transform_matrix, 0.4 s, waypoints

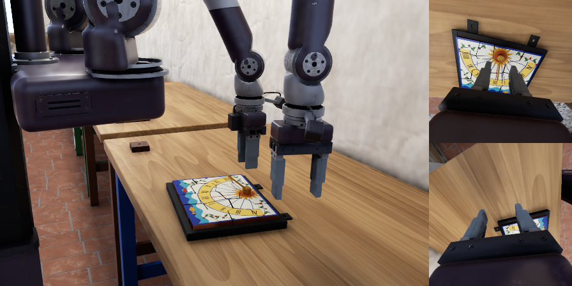R 317 -317 145, -1 1 -100, -95 33 1, 62. L 378 -70 114, 0 -1 -100, -22 -98 1, 40. Base. Camera -136 -828 431, 47 84 -29, 87 -49 1
right matrix: -0.327 -0.945 -0.010 0.317 -0.945 0.327 0.006 -0.317 -0.002 0.012 -1.000 0.145; gripper: 0.062
left matrix: 0.976 -0.219 0.000 0.378 -0.219 -0.976 -0.007 -0.070 0.002 0.007 -1.000 0.114; gripper: 0.040
base: 0.000 0.000 0.000

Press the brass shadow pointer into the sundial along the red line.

right matrix: -0.327 -0.945 -0.009 0.317 -0.945 0.327 0.007 -0.317 -0.004 0.011 -1.000 0.145
left matrix: 0.976 -0.218 -0.006 0.379 -0.218 -0.976 -0.003 -0.070 -0.005 0.004 -1.000 0.166
